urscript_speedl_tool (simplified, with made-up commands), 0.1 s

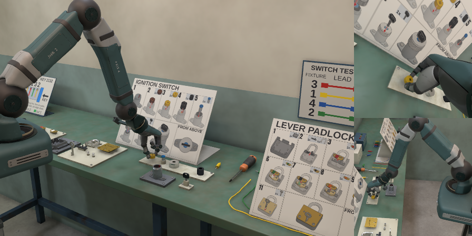R -102 613 1387, 1 100 -1, 76 0 65, 9, tips 15 31 124, 15 66 125, 6 43 70. Camera 650, 0 32 95, 100 1 0

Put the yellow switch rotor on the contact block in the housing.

speedl(in_tool([-0.158, -0.083, -0.128, -0.16, -0.02, 0.41]), a=5)
rq_move(255)
set_thumb([0.000, 0.000, 0.000])
set_index([0.000, 0.000, 0.000])
set_middle([0.000, 0.000, 0.000])
